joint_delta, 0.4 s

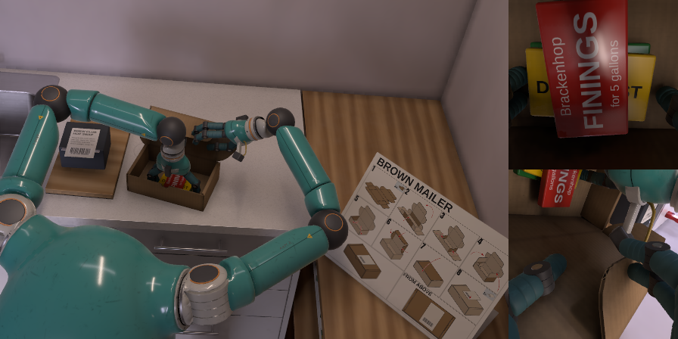R joints 103 64 -51 90 130 -67 -71, 544 -38 1059, -4 82 -57, -46 49 74, 46, tips 0 -31 146, 12 29 146, -12 36 147. L joints 128 46 -82 105 -83 85 -2, 473 14 929, 15 1 -99, 3 -100 -1, 106, tips 0 61 145, 12 -59 147, -12 -63 145. Torso joints 382. Base. Camera -697 -504 2246, 70 18 -69, 34 -94 9

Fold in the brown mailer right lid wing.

R491497494500497503508501t500499500i500502501m500493500 L493497492502493495500499t500500501i500499500m500503501 B500500500
